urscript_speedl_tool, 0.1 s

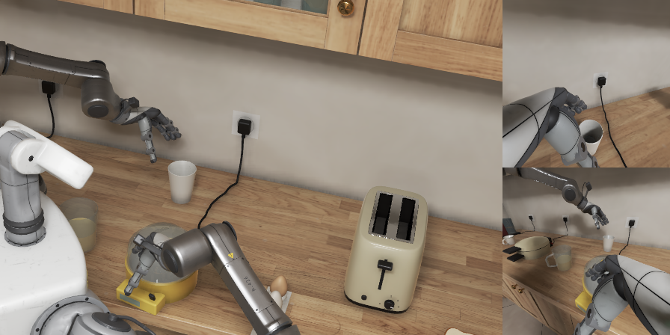R -168 1120 1251, -58 82 6, 11 0 99, 104, tips 9 -10 133, 25 112 135, 7 113 135, -11 113 132. L -140 1067 1676, 55 82 -19, -33 1 -94, 104, tips 9 10 133, 25 -112 135, 7 -112 135, -11 -113 131. Camera 2172, 4 55 83, 100 -8 0

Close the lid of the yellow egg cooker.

speedl(in_tool([-0.016, -0.008, 0.023, 0.00, 0.00, 0.00]), a=5) # right
rq_move(0) # right
set_thumb([0.000, 0.000, 0.000]) # right
set_index([0.000, 0.000, 0.000]) # right
set_middle([0.000, 0.000, 0.000]) # right
set_ring([0.000, 0.000, 0.000]) # right
speedl(in_tool([0.000, 0.000, 0.000, 0.00, 0.00, 0.00]), a=5) # left
rq_move(0) # left
set_thumb([0.000, 0.000, 0.000]) # left
set_index([0.000, 0.000, 0.000]) # left
set_middle([0.000, 0.000, 0.000]) # left
set_ring([0.000, 0.000, 0.000]) # left
